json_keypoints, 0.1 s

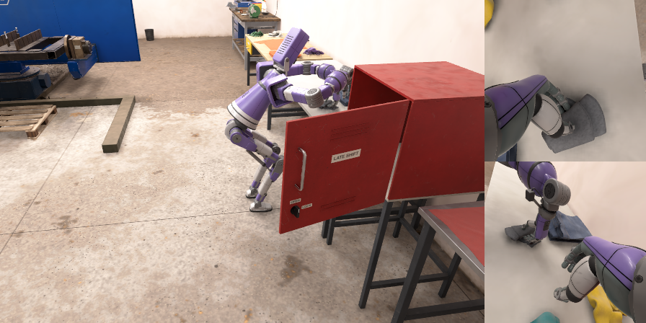R 510 -245 993, 6 7 -100, 64 76 9, 42, tips 15 18 125, 21 75 125, 4 75 126, -12 76 122. L 509 23 842, -32 54 -78, -41 66 63, 24, tips 15 -27 124, 21 -66 125, 4 -66 125, -13 -66 122. Base. Camera -488 -2308 1742, 13 86 -50, 99 -15 0
{"right": {"points": [502.8, -254.2, 1112.5, 490.0, -268.7, 990.1, 529.8, -221.9, 996.0], "thumb": [14.6, 18.5, 124.6], "index": [20.9, 75.1, 125.4], "middle": [4.0, 75.3, 125.6], "ring": [-12.4, 75.6, 121.8]}, "left": {"points": [547.3, -42.4, 935.6, 499.8, 37.1, 856.1, 517.7, 8.0, 828.5], "thumb": [15.1, -27.0, 124.0], "index": [20.7, -66.2, 125.0], "middle": [3.7, -65.9, 125.0], "ring": [-12.7, -66.3, 122.1]}, "base": [0.0, 0.0, 0.000]}

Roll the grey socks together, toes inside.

{"right": {"points": [502.8, -254.2, 1112.7, 490.0, -268.9, 990.3, 529.8, -222.0, 996.2], "thumb": [14.7, 18.2, 124.6], "index": [20.9, 74.7, 125.4], "middle": [4.1, 75.4, 125.6], "ring": [-12.4, 75.3, 121.7]}, "left": {"points": [540.7, -31.6, 945.3, 498.5, 39.3, 854.6, 521.1, 2.4, 829.2], "thumb": [15.1, -24.0, 124.0], "index": [20.7, -70.2, 125.0], "middle": [3.7, -69.9, 125.0], "ring": [-12.7, -70.3, 121.1]}, "base": [0.0, -0.1, 0.000]}
